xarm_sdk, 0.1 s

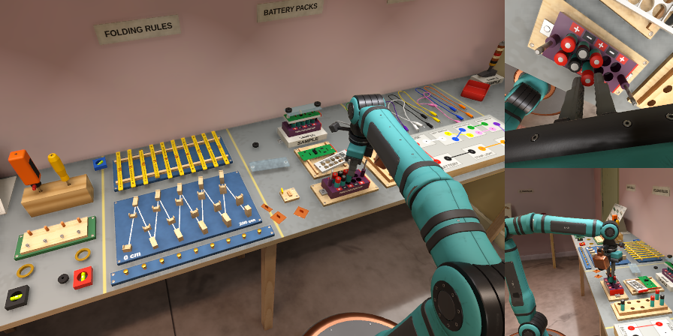R 403 -301 101, -1 -1 -100, 35 -94 1, 16. Camera 63 454 809, 54 -51 -67, -69 -72 -2
arm.set_servo_cartesian([403.0, -300.7, 100.9, 179.7, 0.6, 20.5])
arm.set_gripper_position(122)

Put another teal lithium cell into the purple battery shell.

arm.set_servo_cartesian([402.6, -300.5, 81.8, 179.4, 0.6, 20.5])
arm.set_gripper_position(68)
